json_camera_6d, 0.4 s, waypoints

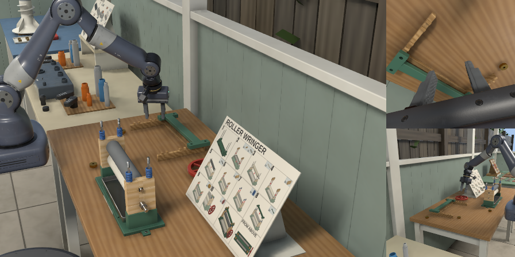R -144 -51 1925, 2 77 63, -100 -2 5, 50. Base. Camera 898, -1 -91 -41
{"arm": {"position": [-0.144, -0.051, 1.925], "rotation": [-0.054, 0.633, -0.772, -0.998, -0.020, 0.054], "gripper": 0.050}, "base": [0.000, 0.000, 0.000]}

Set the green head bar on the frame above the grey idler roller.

{"arm": {"position": [-0.068, -0.061, 2.059], "rotation": [0.324, 0.433, -0.841, -0.946, 0.137, -0.294], "gripper": 0.050}, "base": [0.000, 0.000, 0.000]}
